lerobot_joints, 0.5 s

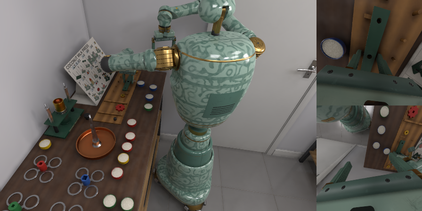R joints 123 -16 -95 81 -91 99 -116, 313 161 314, 0 -1 -100, 0 100 -1, 110. L joints 64 58 -80 91 100 -92 38, 453 365 24, -4 2 -100, 40 91 1, 46. Torso joints 382. Base. Camera -765 526 892, 71 -23 -67, -28 -96 4
{"right_j1.pos": 123.4, "right_j2.pos": -16.2, "right_j3.pos": -95.2, "right_j4.pos": 81.4, "right_j5.pos": -90.9, "right_j6.pos": 98.9, "right_j7.pos": -116.1, "right_grip.pos": 100, "left_j1.pos": 64.0, "left_j2.pos": 57.9, "left_j3.pos": -79.7, "left_j4.pos": 91.2, "left_j5.pos": 100.5, "left_j6.pos": -91.8, "left_j7.pos": 37.6, "left_grip.pos": 42, "t1.pos": 382.1, "forward.pos": 0.0, "left.pos": 0.0, "turn_left.pos": 0.0}

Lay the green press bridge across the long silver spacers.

{"right_j1.pos": 123.4, "right_j2.pos": -16.2, "right_j3.pos": -95.2, "right_j4.pos": 81.4, "right_j5.pos": -90.9, "right_j6.pos": 98.9, "right_j7.pos": -116.1, "right_grip.pos": 100, "left_j1.pos": 63.9, "left_j2.pos": 57.9, "left_j3.pos": -79.7, "left_j4.pos": 91.2, "left_j5.pos": 100.5, "left_j6.pos": -91.8, "left_j7.pos": 37.5, "left_grip.pos": 20, "t1.pos": 382.1, "forward.pos": 0.1, "left.pos": -0.1, "turn_left.pos": 0.0}
